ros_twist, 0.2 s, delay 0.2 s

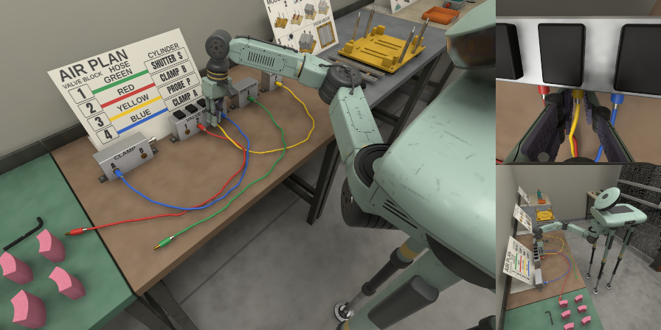R 792 -4 44, 1 20 -98, 3 -98 -20, 13. Base. Camera 167 397 608, 51 -44 -74, -68 -74 -2

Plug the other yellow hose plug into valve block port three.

twist: {linear: {x: 0.000, y: 0.002, z: 0.000}, angular: {x: 0.00, y: 0.02, z: -0.01}}
gripper: {position: 0.029}
cmd_vel: {linear: {x: -0.002, y: 0.000}, angular: {z: 0.00}}
